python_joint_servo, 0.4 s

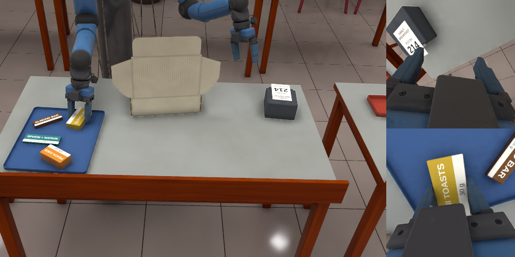R joints 28 -9 105 -6 -80 21, 392 -406 22, 20 -23 -95, -74 -67 0, 55. L joints 6 11 109 0 -101 -90, 552 263 171, 34 3 -94, -94 -10 -34, 94. Torso joints 715. Base. Camera 1682 -820 1045, -62 46 -63, 56 83 5
right.servo_j([0.480, -0.149, 1.837, -0.110, -1.404, 0.359])
right.gripper.move(0.055)
left.servo_j([0.101, 0.196, 1.911, 0.003, -1.759, -1.569])
left.gripper.move(0.094)
torso.move(0.715)
base.move(0.000, 0.000, 0.000)

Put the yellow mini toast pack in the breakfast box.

right.servo_j([0.479, -0.149, 1.904, -0.110, -1.471, 0.353])
right.gripper.move(0.052)
